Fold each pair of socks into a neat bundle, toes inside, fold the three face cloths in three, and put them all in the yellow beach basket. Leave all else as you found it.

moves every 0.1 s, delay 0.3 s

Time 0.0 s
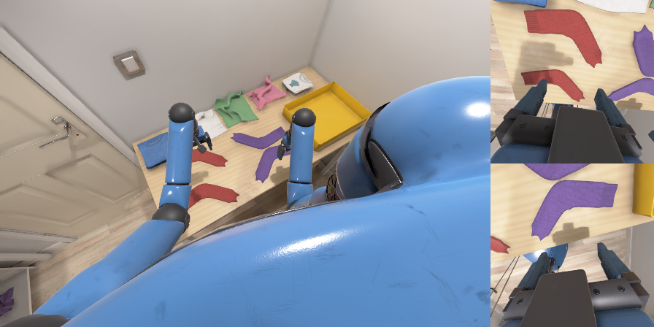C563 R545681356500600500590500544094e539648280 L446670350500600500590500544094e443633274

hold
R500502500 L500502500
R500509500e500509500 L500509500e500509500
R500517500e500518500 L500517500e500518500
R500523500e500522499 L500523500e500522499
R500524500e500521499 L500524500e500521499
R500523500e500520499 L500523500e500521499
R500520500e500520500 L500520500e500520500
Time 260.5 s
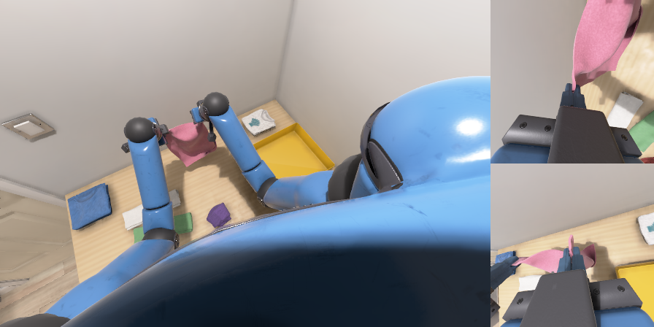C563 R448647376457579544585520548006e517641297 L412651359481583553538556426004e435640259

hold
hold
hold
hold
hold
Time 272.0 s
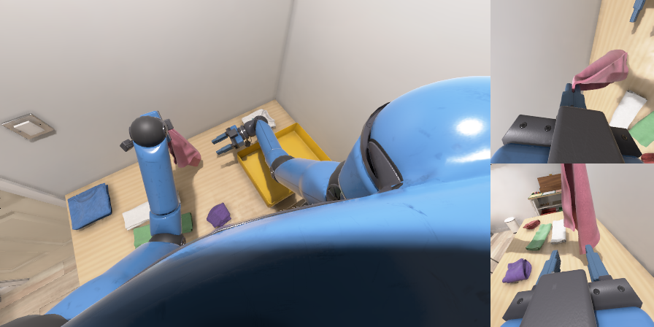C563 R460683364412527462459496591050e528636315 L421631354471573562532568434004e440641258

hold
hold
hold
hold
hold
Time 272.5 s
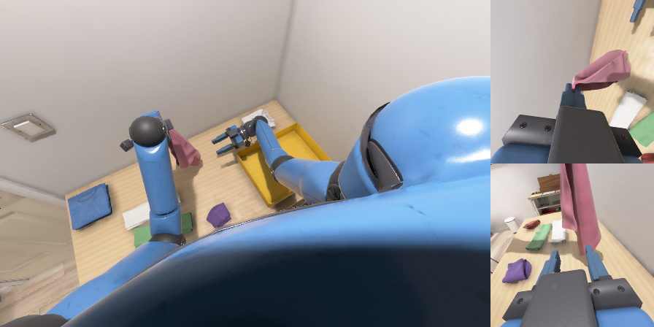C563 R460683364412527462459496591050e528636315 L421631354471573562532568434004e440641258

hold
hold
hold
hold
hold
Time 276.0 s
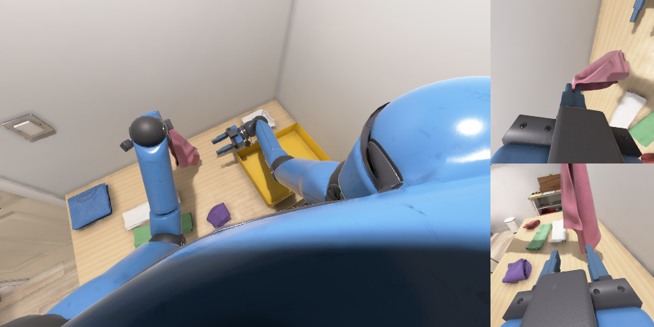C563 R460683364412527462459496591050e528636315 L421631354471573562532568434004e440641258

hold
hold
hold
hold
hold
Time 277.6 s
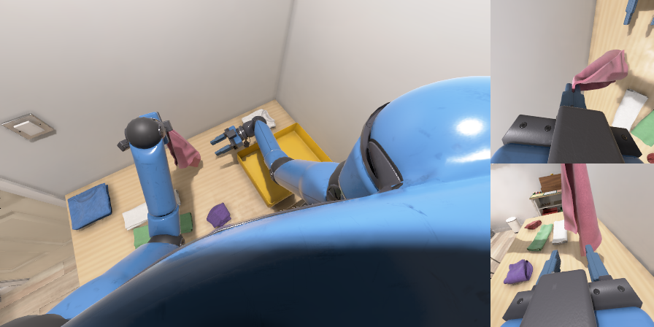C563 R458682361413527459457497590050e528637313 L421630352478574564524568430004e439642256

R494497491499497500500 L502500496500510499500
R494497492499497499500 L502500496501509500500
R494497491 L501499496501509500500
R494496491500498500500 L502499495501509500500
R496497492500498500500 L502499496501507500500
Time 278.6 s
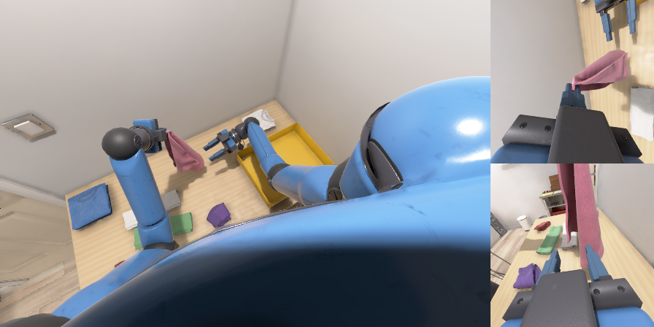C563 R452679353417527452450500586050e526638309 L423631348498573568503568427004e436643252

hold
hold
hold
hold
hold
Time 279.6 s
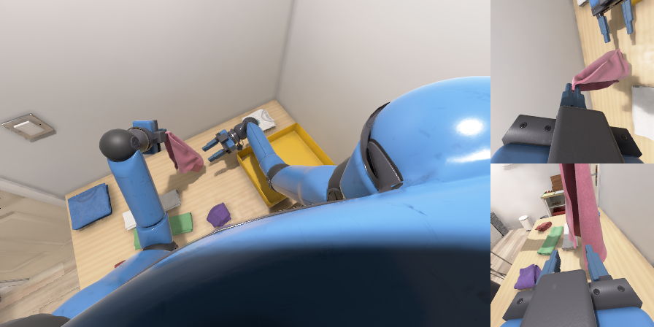C563 R452679352417527451449500586050e525638309 L423631348499573568500568427004e436643252

hold
hold
hold
hold
hold
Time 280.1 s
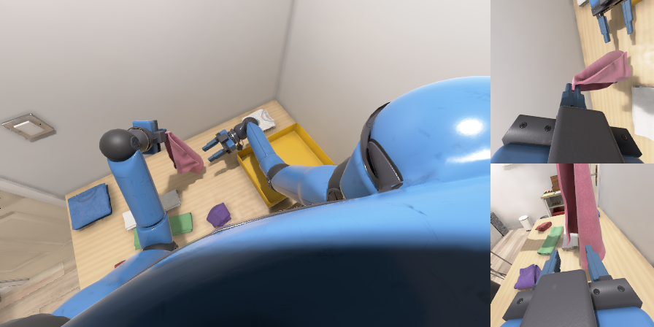C563 R452679352417527451449500586050e525638309 L423631348499573568500568427004e436643252

hold
hold
hold
hold
hold
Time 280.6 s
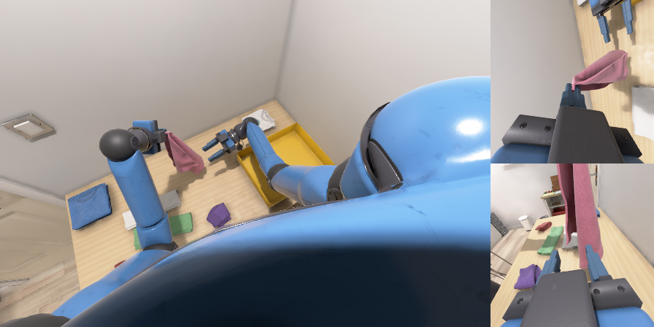C563 R452679352417527451449500586050e525638309 L423631348499573568500568427004e436643252

hold
hold
hold
hold
hold
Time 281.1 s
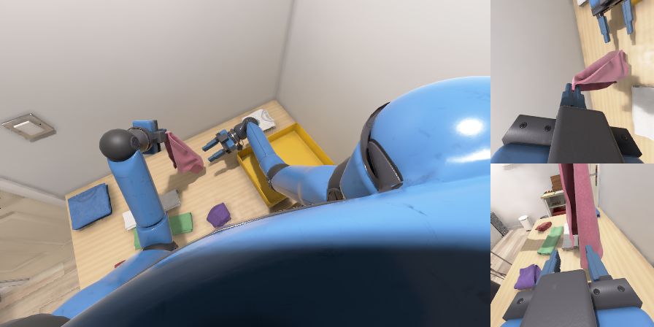C563 R452679352417527451449500586050e525638309 L423631348499573568500568427004e436643252

hold
hold
hold
hold
hold
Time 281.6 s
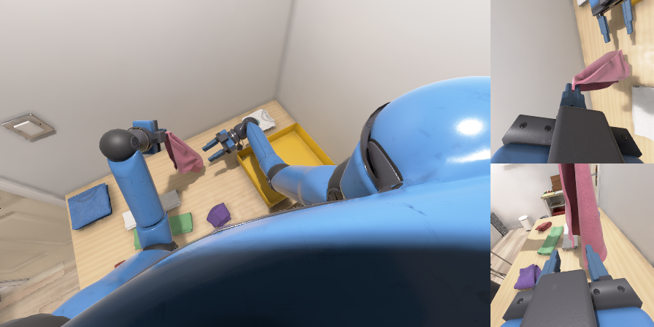C563 R452679352417527451449500586050e525638309 L423631348499573568500568427004e436643252

hold
hold
hold
hold
hold
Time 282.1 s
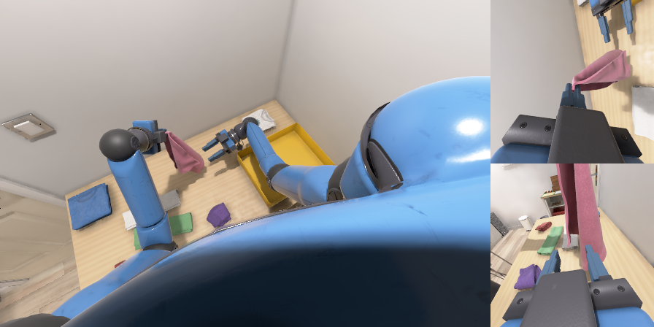C563 R452679352417527451449500586050e525638309 L423631348499573568500568427004e436643252

hold
hold
hold
hold
hold
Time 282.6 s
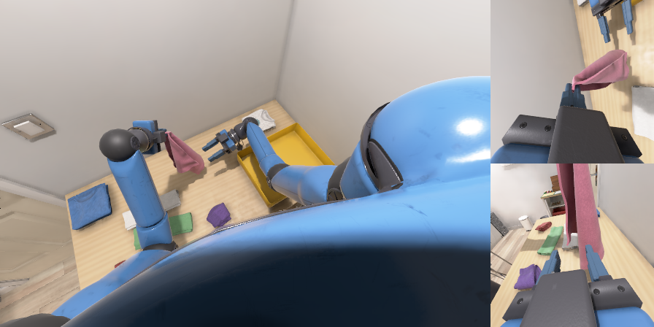C563 R452679352417527451449500586050e525638309 L423631348499573568500568427004e436643252

hold
hold
hold
hold
hold
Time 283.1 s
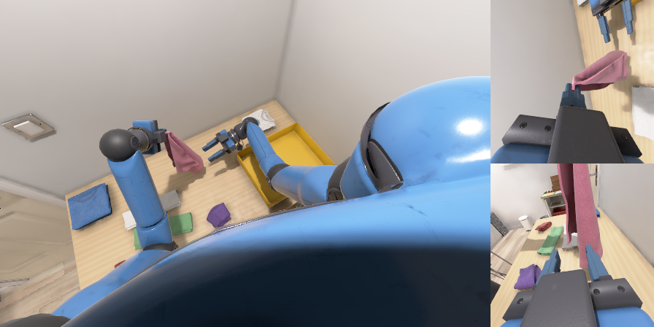C563 R452679352417527451449500586050e525638309 L423631348499573568500568427004e436643252

hold
hold
hold
hold
hold
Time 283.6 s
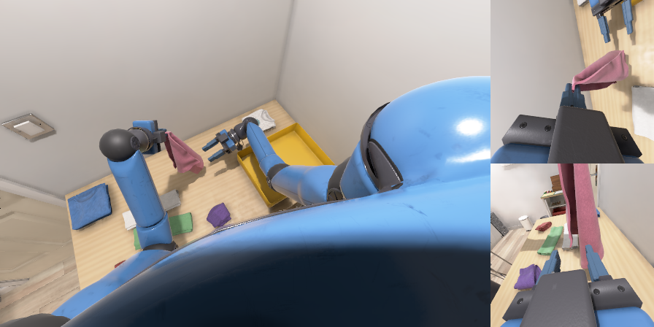C563 R452679352417527451449500586050e525638309 L423631348499573568500568427004e436643252

hold
hold
hold
hold
hold
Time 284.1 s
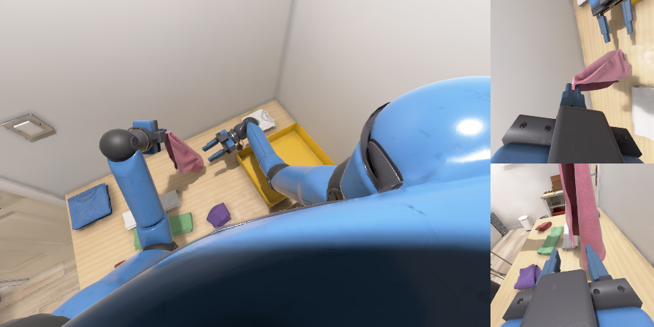C563 R452679352417527451449500586050e525638309 L423631348499573568500568427004e436643252

hold
hold
hold
hold
hold
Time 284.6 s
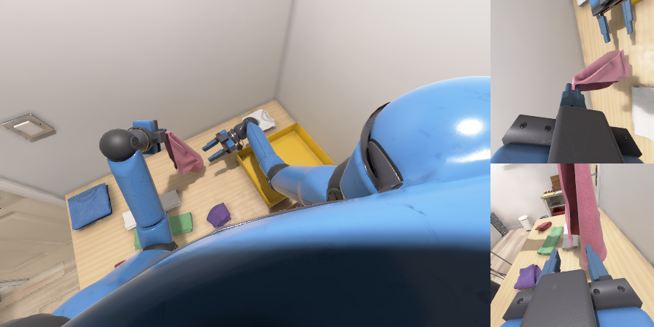C563 R452679352417527451449500586050e525638309 L423631348499573568500568427004e436643252

hold
hold
hold
hold
hold
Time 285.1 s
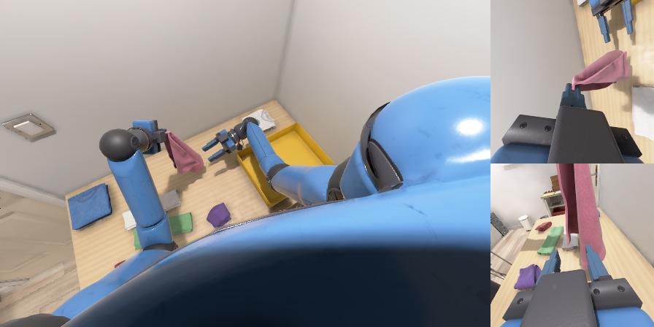C563 R452679352417527451449500586050e525638309 L423631348499573568500568427004e436643252

hold
hold
hold
hold
hold
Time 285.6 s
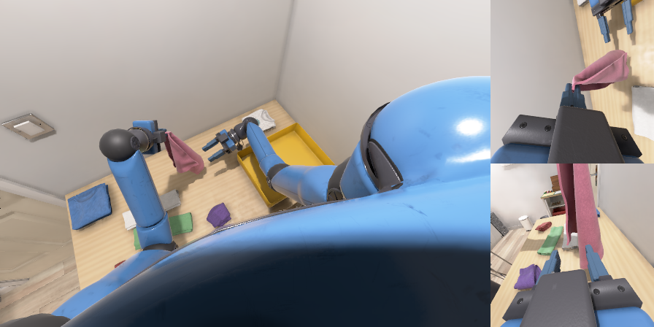C563 R452679352417527451449500586050e525638309 L423631348499573568500568427004e436643252

hold
R499499498500500500478
R497499497
R495500496
R494500495
R494500494
R493499494
R493499494
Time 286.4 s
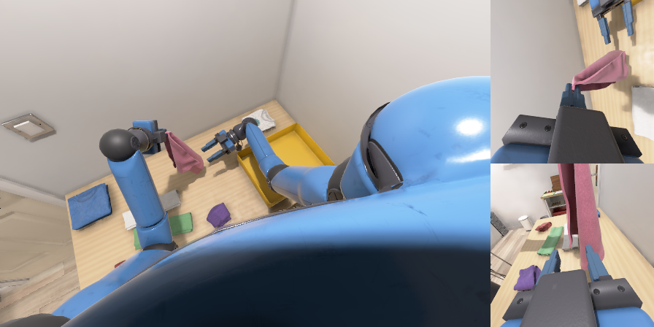C563 R450679350417527451449500586030e525639307 L423631348499573568500568427004e436643252

R493500494
R492501494
R491501494
R490502494
R490503494
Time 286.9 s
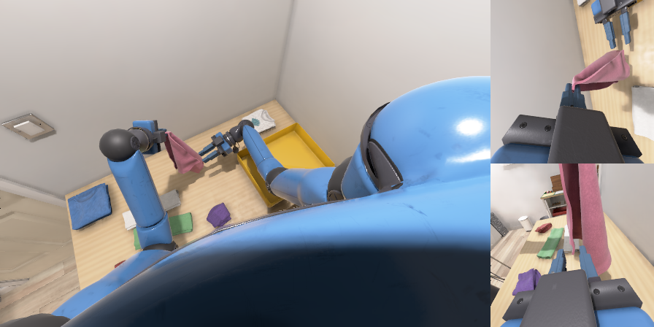C563 R445679347417527451449500586028e524640305 L423631348499573568500568427004e436643252

R490503494
R491503494
R493503495
R495502497
R497501499
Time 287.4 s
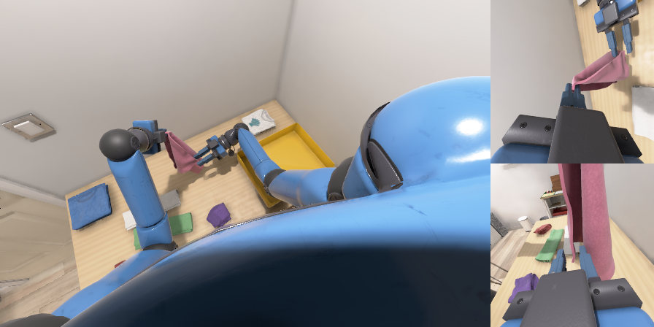C563 R441680344417527451449500586028e522640304 L423631348499573568500568427004e436643252

hold
hold
hold
hold
hold
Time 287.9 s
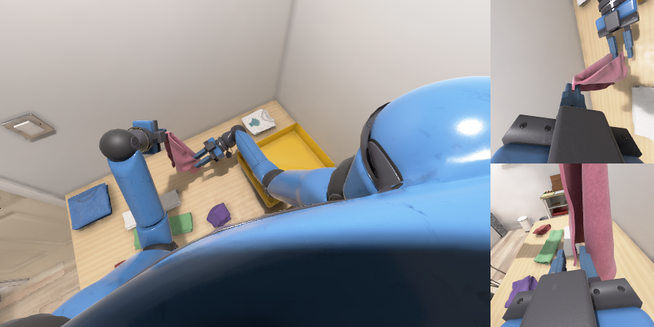C563 R439681343417527451449500586028e522640304 L423631348499573568500568427004e436643252

hold
hold
hold
hold
hold
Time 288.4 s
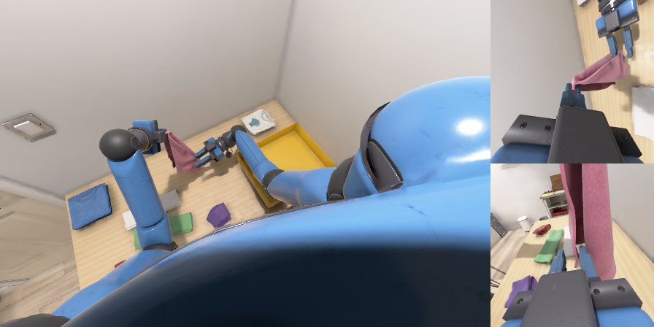C563 R439681343417527451449500586028e522640304 L423631348499573568500568427004e436643252

hold
R500499500500500500497
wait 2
R500500499500500500497
hold
R501500500500500500497
hold
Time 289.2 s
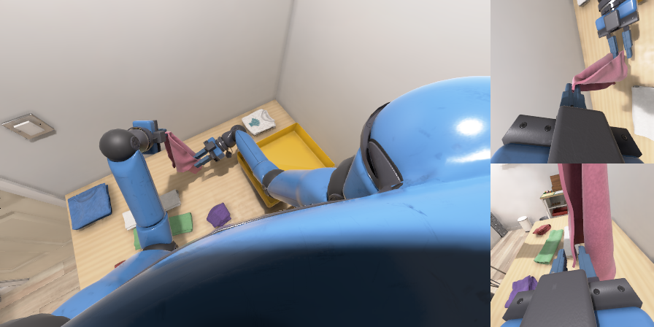C563 R439681343417527451449500586022e522640304 L423631348499573568500568427004e436643252

R500500500500500500497
hold
R500499500500500500497
hold
R500500499500500500497
